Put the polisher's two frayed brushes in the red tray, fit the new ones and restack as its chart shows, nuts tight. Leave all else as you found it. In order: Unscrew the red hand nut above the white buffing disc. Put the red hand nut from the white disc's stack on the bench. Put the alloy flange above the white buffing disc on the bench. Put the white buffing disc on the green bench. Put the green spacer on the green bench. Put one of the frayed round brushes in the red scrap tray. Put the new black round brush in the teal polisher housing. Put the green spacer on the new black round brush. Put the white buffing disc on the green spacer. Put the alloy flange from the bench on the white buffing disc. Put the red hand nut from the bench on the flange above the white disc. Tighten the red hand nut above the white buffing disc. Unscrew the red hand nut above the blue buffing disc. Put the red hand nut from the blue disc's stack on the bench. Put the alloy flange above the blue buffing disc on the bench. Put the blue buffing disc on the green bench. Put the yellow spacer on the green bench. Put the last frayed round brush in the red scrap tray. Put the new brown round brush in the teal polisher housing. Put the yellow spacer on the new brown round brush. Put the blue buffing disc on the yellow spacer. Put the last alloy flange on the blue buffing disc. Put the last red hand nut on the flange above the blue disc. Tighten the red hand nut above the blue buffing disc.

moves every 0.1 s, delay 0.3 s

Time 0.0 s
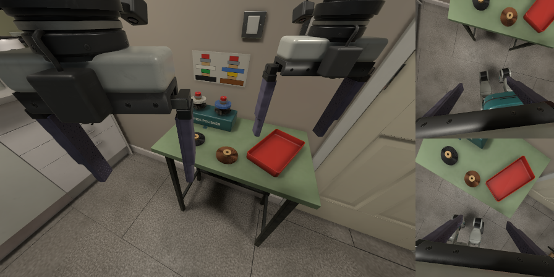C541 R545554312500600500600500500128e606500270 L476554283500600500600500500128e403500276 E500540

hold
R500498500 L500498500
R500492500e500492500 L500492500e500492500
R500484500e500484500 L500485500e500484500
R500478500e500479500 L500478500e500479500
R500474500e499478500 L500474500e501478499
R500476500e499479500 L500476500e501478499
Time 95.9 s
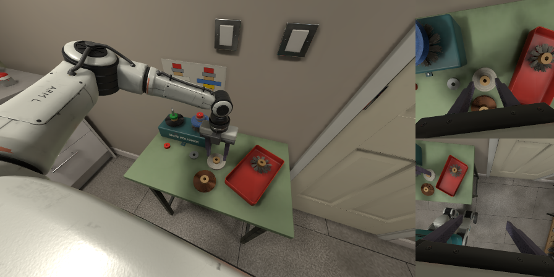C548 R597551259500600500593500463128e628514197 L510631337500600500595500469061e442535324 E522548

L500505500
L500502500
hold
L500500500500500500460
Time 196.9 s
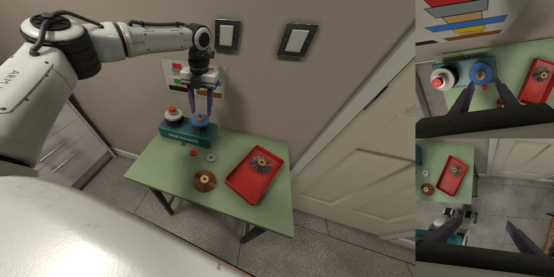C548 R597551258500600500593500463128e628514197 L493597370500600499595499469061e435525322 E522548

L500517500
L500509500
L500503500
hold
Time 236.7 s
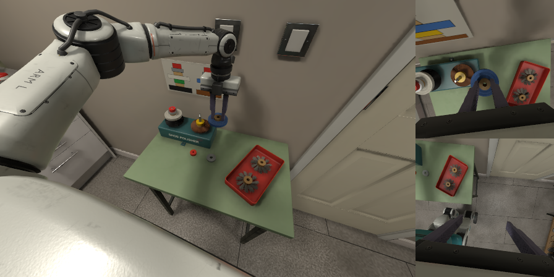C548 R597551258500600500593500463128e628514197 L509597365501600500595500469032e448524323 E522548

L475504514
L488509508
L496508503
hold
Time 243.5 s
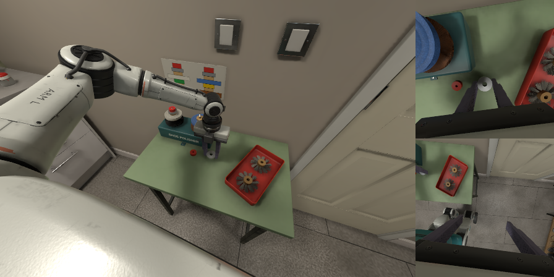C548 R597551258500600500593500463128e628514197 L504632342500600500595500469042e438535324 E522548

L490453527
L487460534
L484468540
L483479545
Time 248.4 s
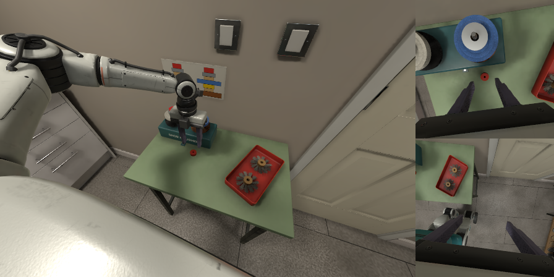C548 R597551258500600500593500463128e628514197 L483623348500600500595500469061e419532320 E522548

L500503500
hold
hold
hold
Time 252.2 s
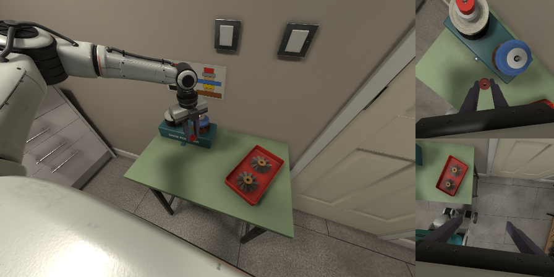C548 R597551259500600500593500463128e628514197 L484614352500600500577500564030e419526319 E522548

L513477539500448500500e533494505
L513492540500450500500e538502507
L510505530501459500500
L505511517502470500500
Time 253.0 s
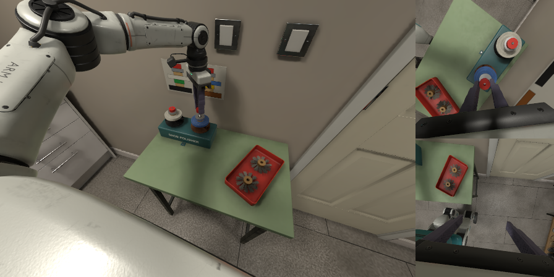C548 R597551258500600500593500463128e628514197 L491597374500600500455500589030e439520322 E522548

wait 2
L500503500
L500506500
L500508500
L499508500
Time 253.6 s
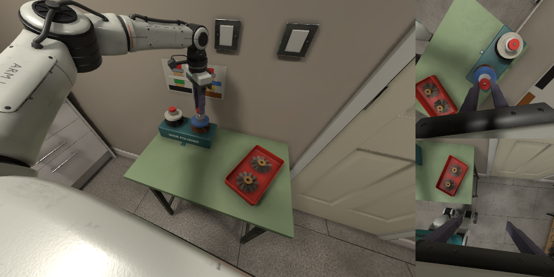C548 R597551258500600500593500463128e628514197 L492598375500600500454500589030e439521322 E522548

L499508500501500500500
L500507501
L500506500
L500504500
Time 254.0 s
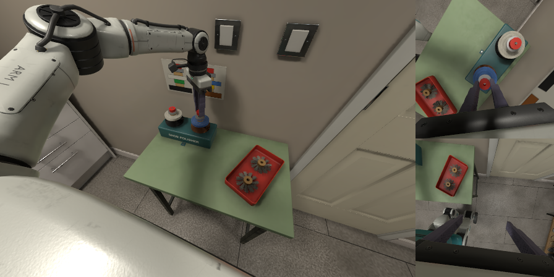C548 R597551258500600500593500463128e628514197 L491601375500600500454500589030e439522322 E522548

L500502500
hold
hold
L500501500500521500500
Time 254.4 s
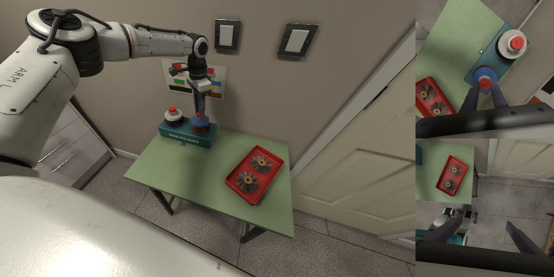C548 R597551258500600500593500463128e628514197 L491603375500600500454500589030e439523322 E522548

L500501500500543500500e500502501
L500501500500551500500
L500501500500552501500
L500501500500552501500
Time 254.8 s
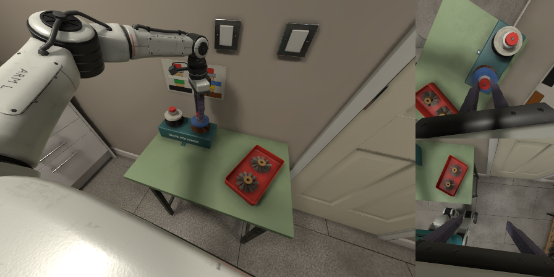C548 R597551258500600500593500463128e628514197 L491603375500600500474500597030e438524323 E522548

L500501500500552500500e500503501
L500501500500552500500
L500501500500552501500
L500501501500552501500e500503500
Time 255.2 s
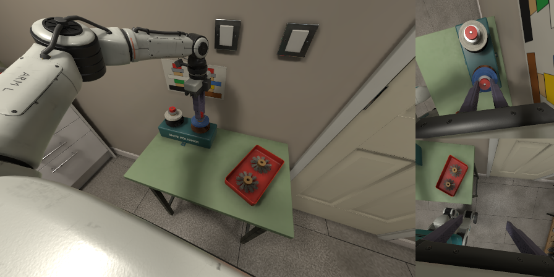C548 R597551258500600500593500463128e628514197 L492603375500600500549500587030e438526323 E522548

L500501501500552500500
L500501501500552500500
L500501501501552501500e500501500
L500501501501552500500
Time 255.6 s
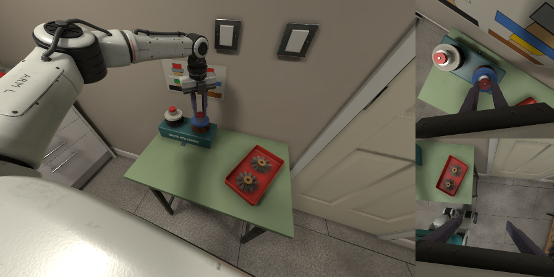C548 R597551259500600500593500463128e628514198 L491604375500600500596500527030e437527323 E522548

L500501501500552500500
L500501501500552501500
L500501501501552500500e500501501
L500501501501552500500
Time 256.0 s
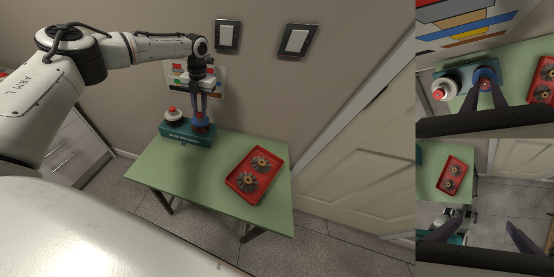C548 R597551258500600500593500463128e628514198 L491603375500600500592500460030e437528323 E522548

L500501501501552500500
L500501501501552500500
L501501500501552500500e500502501
L501501500501552500500
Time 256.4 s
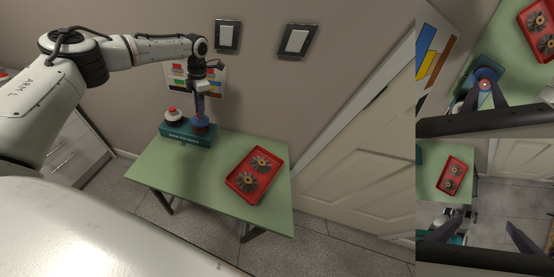C548 R597551259500600500593500463128e628514197 L491604375500600500528500404030e437530324 E522548

L501501500501552500500
L500501500501552500500e498500500
L500501500500548500500
L500501500501530500500
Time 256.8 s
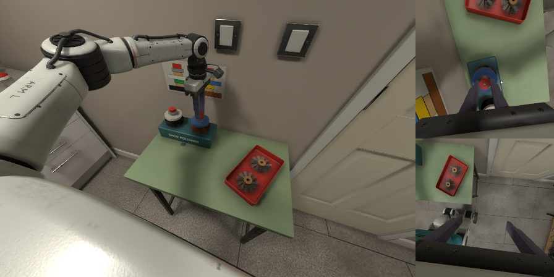C548 R597551258500600500593500463128e628514197 L491604375500600500453500412030e436531324 E522548

L500501500501511500500
L500501500500502500500
hold
hold
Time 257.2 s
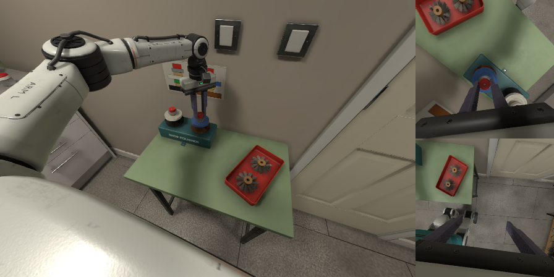C548 R597551258500600500593500463128e628514197 L491604375500600500413500450030e436532324 E522548

L500501500500500500510
L500501500500500500509
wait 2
L500500500500495500500
L500499500500476500500
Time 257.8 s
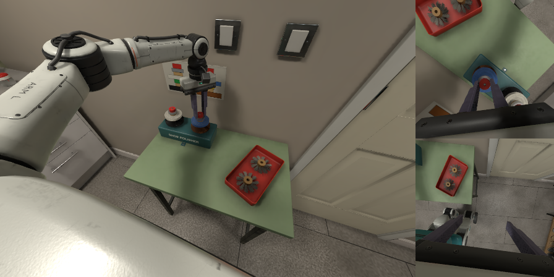C548 R597551258500600500593500463128e628514197 L491604375500600500413500451030e436532324 E522548

L500499500500456500500e500496499
L500500500500447500500
L501499500500445500500
L500500500500445500500e500496499
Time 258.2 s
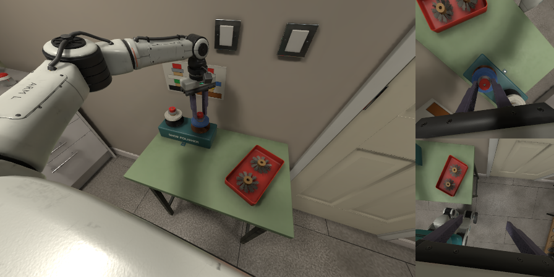C548 R597551258500600500593500463128e628514197 L491604375500600500421500438039e436532324 E522548

L500500500501445500500
L500499500501445500500
L500499500500444499500e500497500
L500500500500444499500
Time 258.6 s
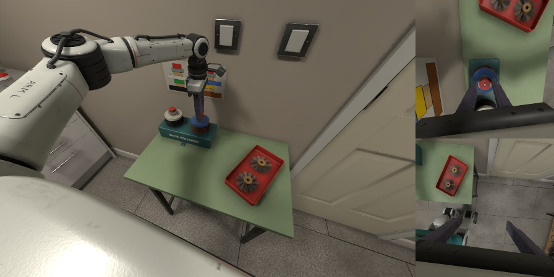C548 R597551258500600500593500463128e628514197 L491604375500600500490500400039e437530324 E522548

L500500500500445500500
L500500500499445500500e504496500
L500500500500445500500
L500499500500445500500
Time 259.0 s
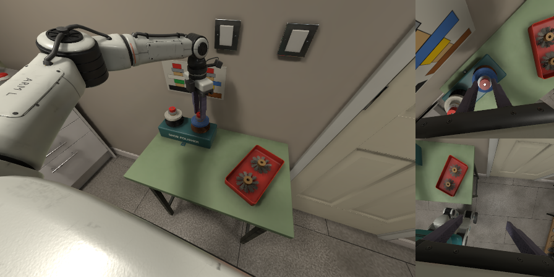C548 R597551258500600500593500463128e628514197 L491604375500600501567500426039e436529323 E522548

L500499500500444499500e500495499
L500500500500444499500
L500500500500445500500
L500500500500445500500e502495499
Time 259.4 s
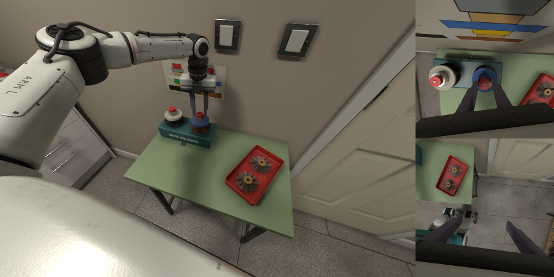C548 R597551258500600500593500463128e628514197 L491603375499600500600501499039e437528323 E522548

L500500500500445500500
L501499500500445500500
L500500500500445500500e502495499
L500500500500444500500
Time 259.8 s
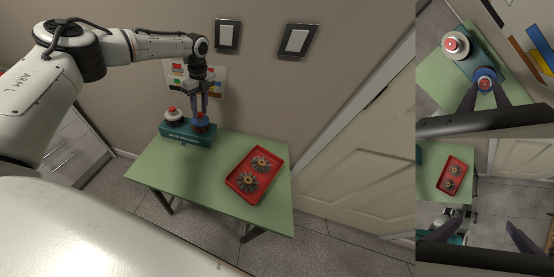C548 R597551258500600500593500463128e628514197 L491603375500600500568500573039e438526323 E522548

L500499500500448499500
L500499500501468499500
L499500500500489500500
L500500500500498500500
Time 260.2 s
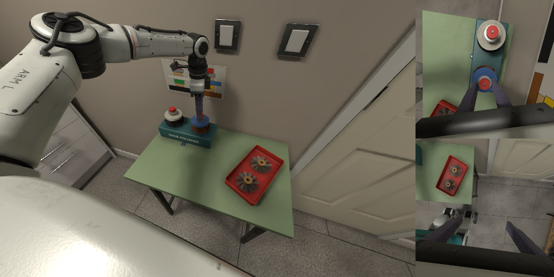C548 R597551259500600500593500463128e628514197 L491603375499600500492500600039e439524323 E522548

L501500500500500500461
hold
hold
hold
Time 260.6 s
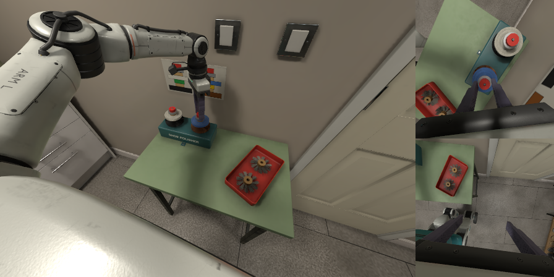C548 R597551258500600500593500463128e628514197 L491603375500600500463500593039e438524323 E522548

hold
hold
L500501500500504500500
L500501500500523500500e501499500
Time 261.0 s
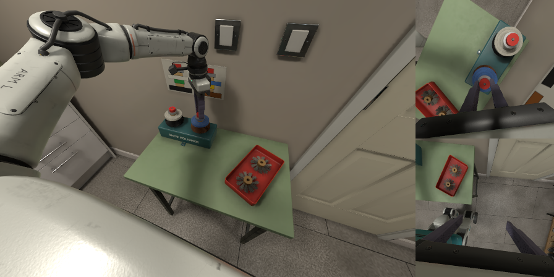C548 R597551258500600500593500463128e628514197 L492603375500600500464500593030e438524323 E522548

L500501500500544500500
L500501500500553500500
L500501500500555500500
L500501500500555500500e500503501
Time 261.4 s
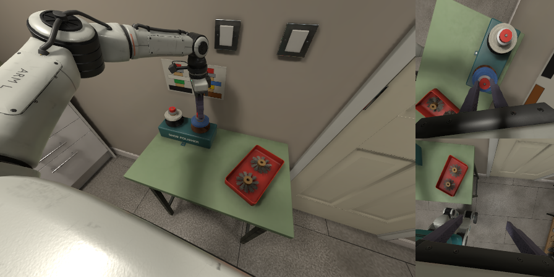C548 R597551258500600500593500463128e628514197 L492603375500600500487500599030e439524323 E522548

L500501500500555500500
L500501501500556501500
L500501501500556500500e499503500
L500501501500555500500
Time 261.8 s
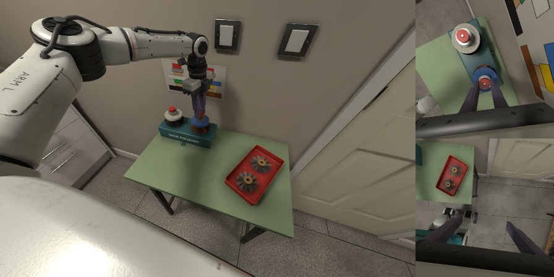C548 R597551258500600500593500463128e628514197 L491603375500600500563500577030e438526323 E522548

L500501501500555500500
L500501501501555500500
L500501501501555500500e498502500
L500501501500556500500
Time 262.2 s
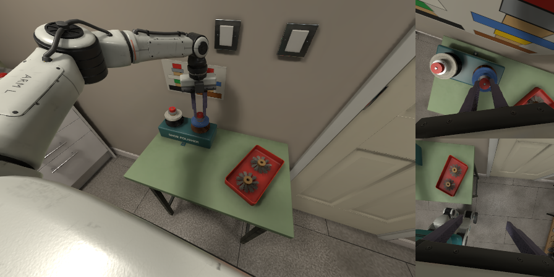C548 R597551259500600500593500463128e628514198 L491603375500600500600500505030e437527323 E522548

L500501501500556500500
L500501501500555500500e499502500
L500501501500555500500
L501501501500556500500
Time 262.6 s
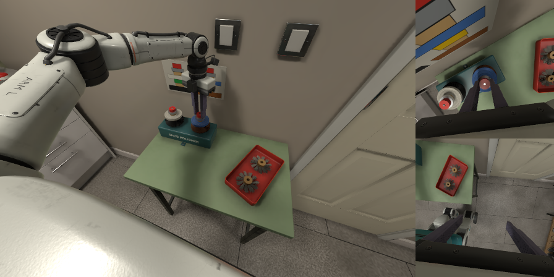C548 R597551258500600500593500463128e628514198 L491603375500600500571500430030e437529324 E522548

L501501500500556500500e500502500
L501501500500555500500
L501501500500555500500
L501501500500555500500e499503500
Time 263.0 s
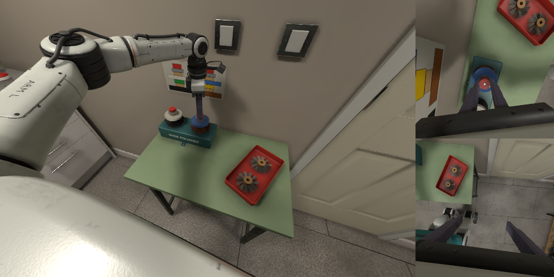C548 R597551259500600500593500463128e628514198 L491603375500600500496500400030e437531324 E522548

L501501500500552500500
L501501500500533500500
L500501500500512500500
hold
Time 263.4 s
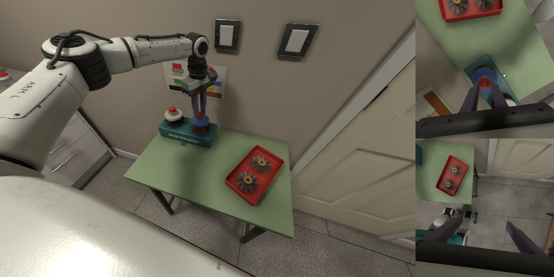C548 R597551259500600500593500463128e628514197 L491603375500600500424500435030e437532324 E522548

hold
L500501500500500500510
hold
hold
L500500500
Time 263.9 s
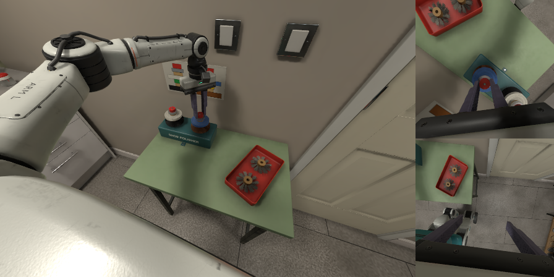C548 R597551259500600500593500463128e628514197 L491603375500600500413500451030e436532324 E522548

L500499500500496500500
L500499500500477500500e500496499
L501500500500456500500
L501500500500446500500
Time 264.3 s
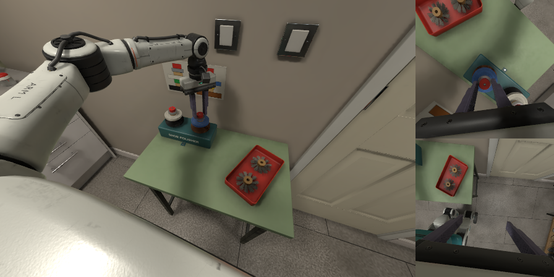C548 R597551258500600500593500463128e628514197 L491604375500600500413500450040e436532324 E522548

L500500500500445500500e500496499
L499500500500445500500
L500499500500445500500
L500500500500444500500e500496499
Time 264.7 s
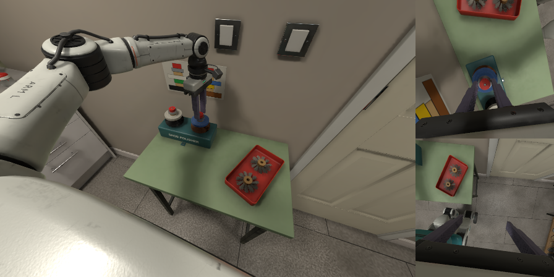C548 R597551258500600500593500463128e628514197 L492603375500600500460500408040e437531324 E522548

L500500500500444500500
L500500500500445500500
L500500500500445500500e499496498
L500500500500445500500
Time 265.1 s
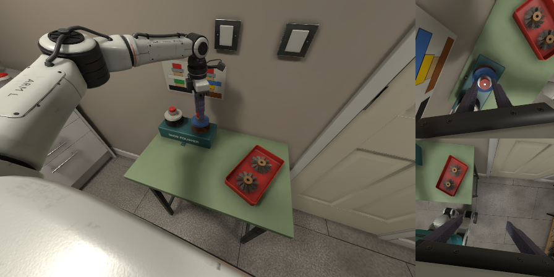C548 R597551258500600500593500463128e628514197 L491604375500600500541500409040e437530324 E522548

L500500500500445500500
L500500500500444500500e501496499
L500500500500444500500
L500500500500445499500
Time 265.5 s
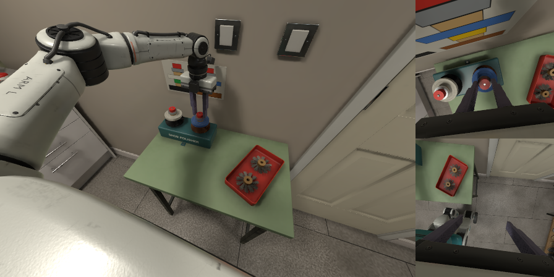C548 R597551258500600500593500463128e628514197 L491603375500600500595500468040e437528323 E522548

L500500500500445500500e501496499
L500500500500445500500
L500500500500445500500e502494499
L500500500500445500500
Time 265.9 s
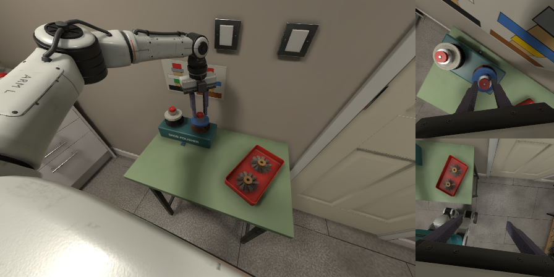C548 R597551258500600500593500463128e628514197 L491603375500600500592500540040e437527323 E522548

L501499500501444500500
L500500500500444500500e502495499
L499500500500449499500
L500500500500468499500
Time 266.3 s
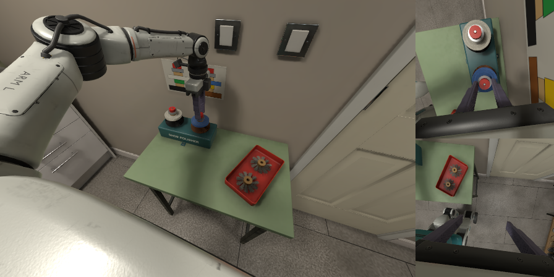C548 R597551259500600500593500463128e628514197 L492603375500600500523500597040e438525323 E522548

L500500500500488500500
hold
L500500500500500500460
hold
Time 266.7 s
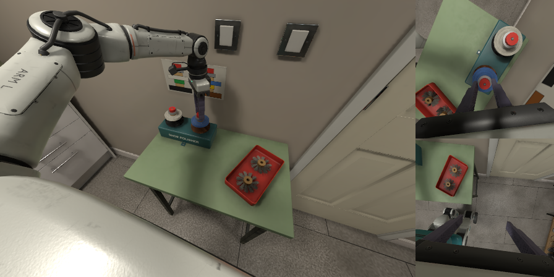C548 R597551258500600500593500463128e628514197 L491603375500600500464500593040e438524323 E522548

hold
hold
hold
hold
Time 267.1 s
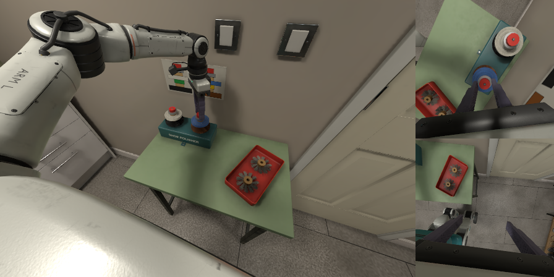C548 R597551258500600500593500463128e628514197 L491603375500600500463500593040e439524323 E522548

L500500500500504500500
L500500500500523500500
L500500500500544500500e499502500
L500501500500554500500
